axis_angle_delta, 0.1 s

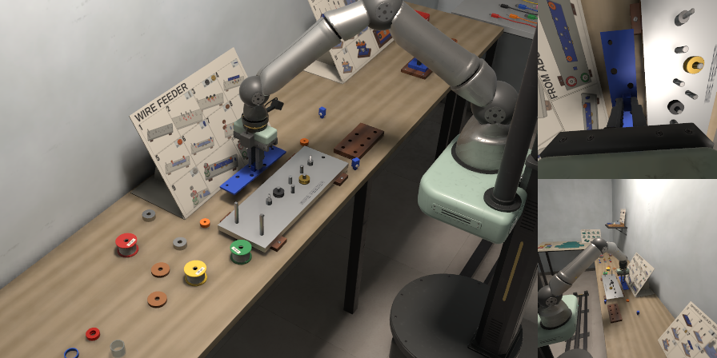R 536 346 67, 0 0 -100, -100 3 0, 13. Base. Camera -333 1532 1201, 44 -64 -63, -82 -57 0

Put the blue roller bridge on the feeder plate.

position: -2.4 -0.6 3.2; rotation: -0.01 0.02 -1.00 12.7; gripper: 0.0
